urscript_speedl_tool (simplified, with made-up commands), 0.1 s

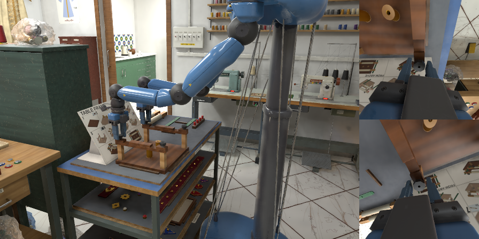R -197 497 1526, 0 100 0, -58 1 -81, 39. L -298 496 1286, 0 100 0, -58 0 -82, 38. Base. Camera 1436, 0 30 95, 100 0 0

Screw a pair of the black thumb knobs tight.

right: speedl(in_tool([0.003, -0.001, -0.002, 0.00, 0.00, 0.00]), a=5)
right: rq_move(255)
left: speedl(in_tool([0.000, 0.000, 0.000, 0.00, 0.00, 0.00]), a=5)
left: rq_move(255)
set_base([0.000, 0.000, 0.00])
